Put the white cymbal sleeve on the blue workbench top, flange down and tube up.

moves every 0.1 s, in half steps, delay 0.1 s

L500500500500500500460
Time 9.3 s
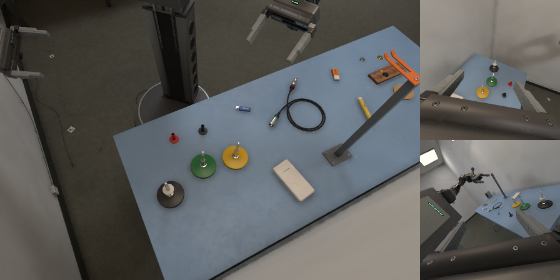C562 R385630380600507497495536407110e304638445 L534613367445550433428513568110e590587474

L492506494503498499460
L479514484505496498460
L460528467511490496460
L447538452515486496460
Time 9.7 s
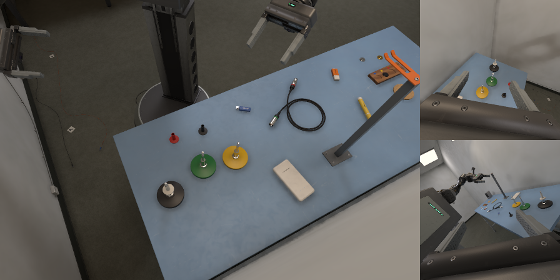C562 R385630381600507497495536407110e304638445 L531616364448553433426512567076e591586469

L432548441520484496468
L426554436520482494500
L424556435521482492500
L424556435521480492500
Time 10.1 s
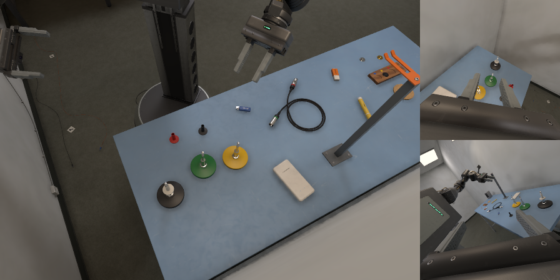C562 R385630380600507497495536407110e304638445 L519624354456562435421507560044e592585449

L424556435523480493500
L424558435523480493500
Re500500500 L424560435523480493500e409560321
L424560435521480492500e398530345
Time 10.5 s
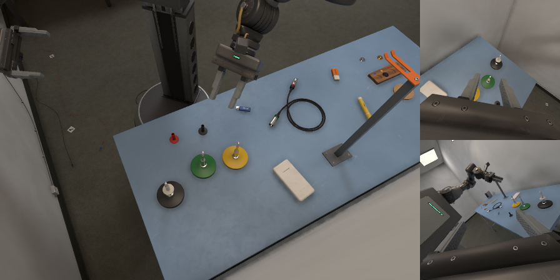C562 R385631380600507497495536407110e304638445 L504636341466573440414502551044e583596412

L425560438521480492500e398502369
L427562439521480492500e399492387
L431564439521480492500e396480403
L432566437521480492500e397472412
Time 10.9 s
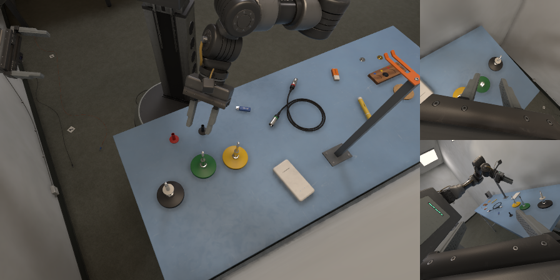C562 R384631380600507497495536407110e304638445 L490648329477582448408499539044e564599385

L433568439523480493500e392468423
Re500504500 L437574441523480493500e390468433
L446570445520482494500e396470445
L457570450518482493500e403478457
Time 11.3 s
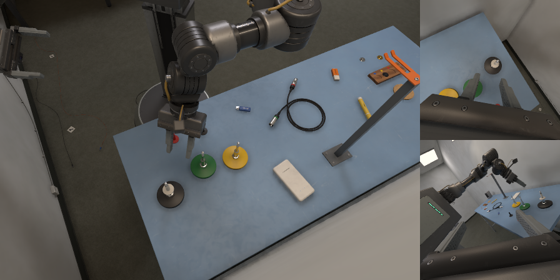C562 R384631380600507497495536407110e304638445 L476663316488591460403499526044e539593367

L471558461513486495500
L484548471511490496500
L496530485507494499500
L501514494
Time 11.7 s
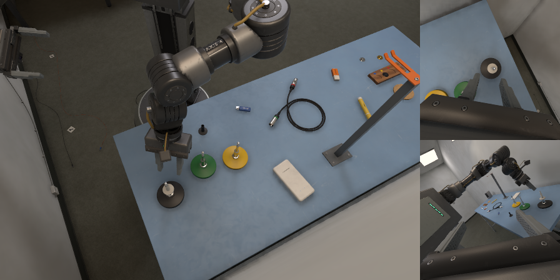C562 R384631380600507497495536407110e304638445 L471672311494594466402500519044e528593363

hold
hold
hold
L494518493
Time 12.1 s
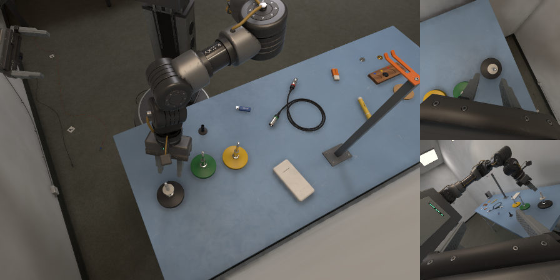C562 R385630380600507497495536407110e304638445 L471673310494594467402500518044e527594363

L489538486
L483562479
L482572477
L486568476
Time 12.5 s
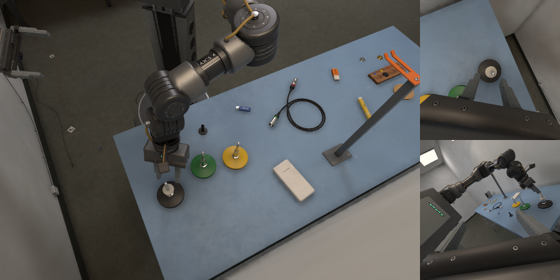C562 R384631380600507497495536407110e304638445 L469683307494594467402500518044e522600361

L491556481
L497538488
L499526493
L500512496
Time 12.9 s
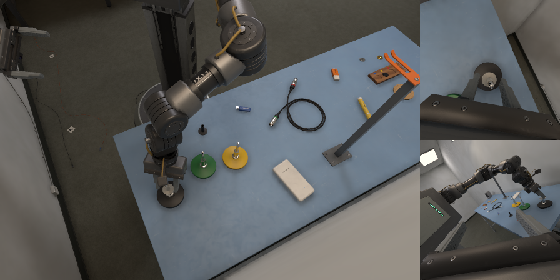C562 R385631380600507497495536407110e304638445 L467692304494594467402500518044e518605361

hold
hold
hold
L500500500500500500460
L500500500500500500460
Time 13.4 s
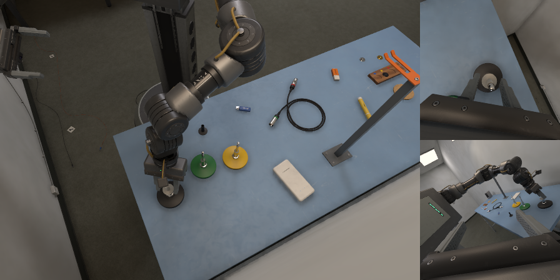C562 R385630380600507497495536407110e304638445 L467692304493594467402500518040e518606361

L500500500500500500460
hold
hold
hold
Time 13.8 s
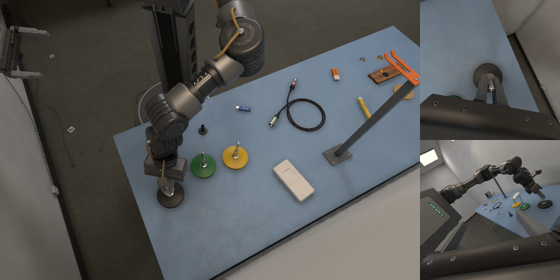C562 R384631380600507497495536407110e304638445 L467692304493594467402500518011e518606361

L502494501
L502484501
L500468500
L500452500
L500438500
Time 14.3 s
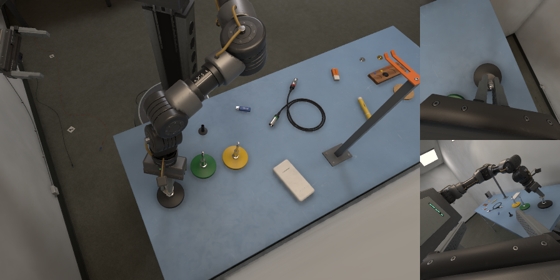C562 R384631380600507497495536407110e304638445 L467687304493594467402500518011e519603361

L499432502
L500438500
L500450500
L502468501
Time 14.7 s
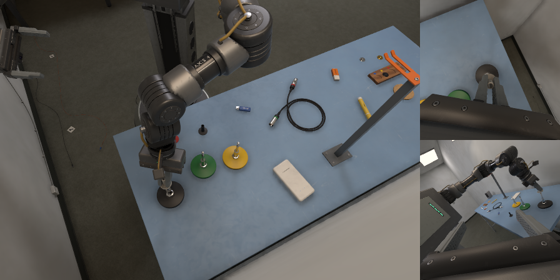C562 R385631380600507497495536407110e304638445 L467677304493594467402499518011e520598361

L499482502
hold
L500500500
hold
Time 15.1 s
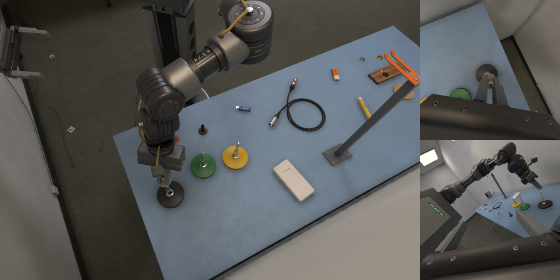C562 R385630380600507497495536407110e304638445 L467673304493594467402500518011e520595361

L499500502
L493500516
L483500534
L472502558
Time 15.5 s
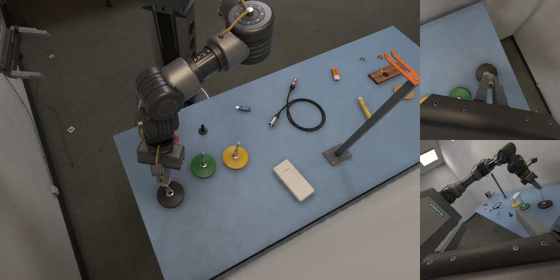C562 R385631380600507497495536407110e304638445 L466674306493594467402500518011e520595361

L463504573e495496498
L458514584e486490496
L457526586e476490494
L461552577e475514493
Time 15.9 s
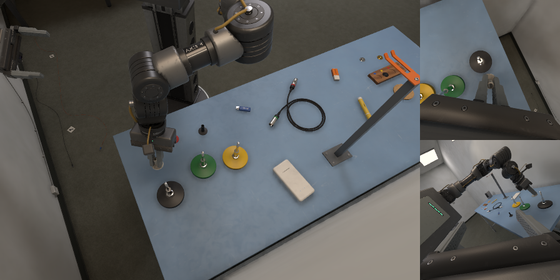C562 R384630380600507497495536407110e304637445 L458676321494594467402500518011e519594360

L468574562
L479592541
L490600522
L498594510
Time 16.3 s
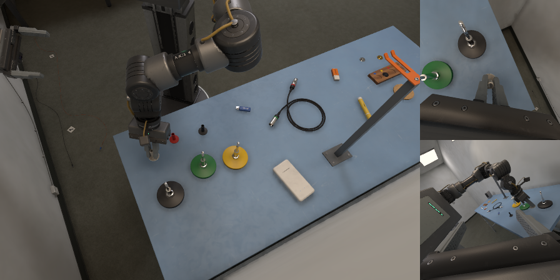C562 R384631380600507497495536407110e304638445 L454690330494594467402500518011e515600360

L498582504
L499560502
L500544500
L502528501
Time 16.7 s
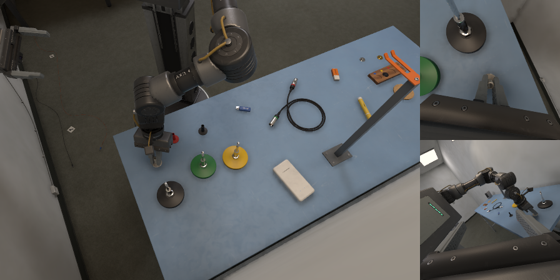C562 R384631380600507497495536407110e304638445 L454705331494594467402500518011e513612361

L500518500
hold
hold
L500502500
hold
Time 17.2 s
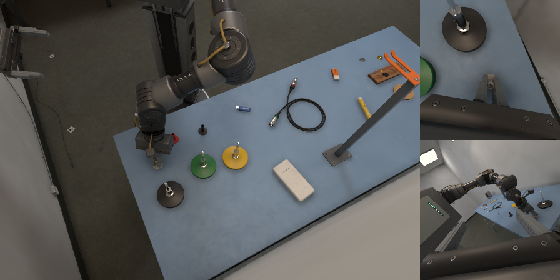C562 R384630380600507497495536407110e304638445 L454707331494594467402500518011e513614361

hold
L500502500500500500533
hold
hold
hold
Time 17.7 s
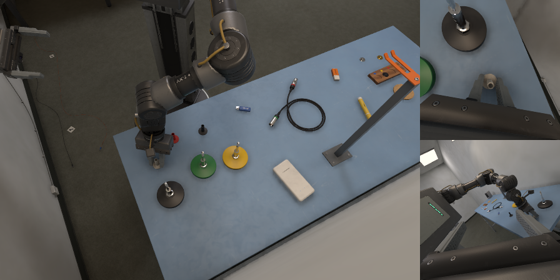C562 R384631380600507497495536407110e304638445 L454708331494594467402500518034e512614361

hold
hold
L501492503
L502476510
L503454517
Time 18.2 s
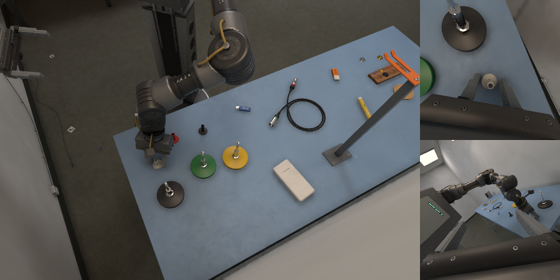C562 R384630380600507497495536407110e304638445 L454707331494594467402500518044e513614361

L505430524
L505414528
L505406533
L507416529e506430496
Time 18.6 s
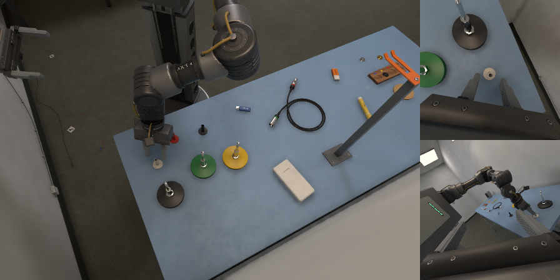C562 R385630380600507497495536407110e304638445 L455693336493594467402499518044e516604360

L505434524e495426496
L504458515e493444497
Le495474498
hold
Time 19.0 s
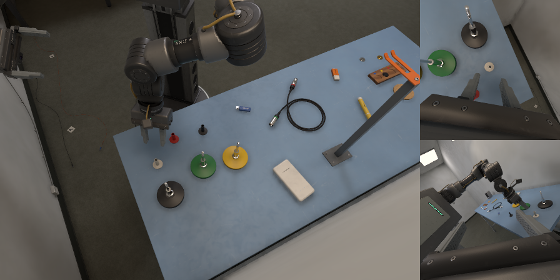C562 R385631380600507497495536407110e304638445 L455682340493594466402500518044e516595360

L502500501
hold
hold
hold
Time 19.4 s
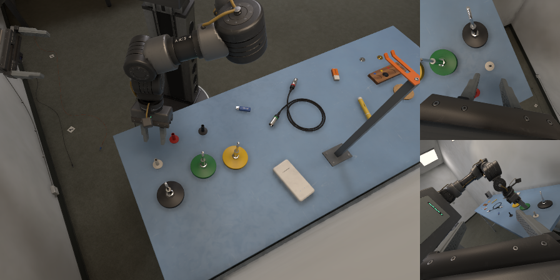C562 R385631380600507497495536407110e304637445 L456682340494594467402500518044e516594360

hold
hold
hold
hold
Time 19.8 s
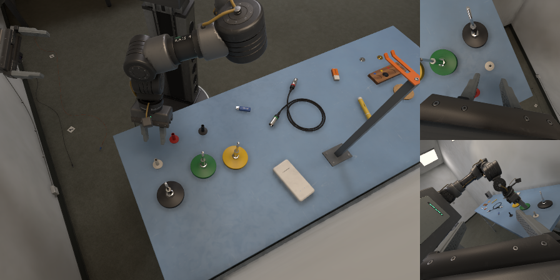C562 R384631380600507497495536407110e304637445 L456682340494594467402500518044e516594360

hold
hold
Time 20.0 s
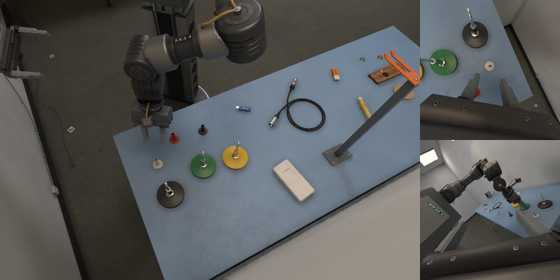C562 R385631380600507497495536407110e304637445 L456682340494594467402500518044e516594360

hold
hold
L500500500
done
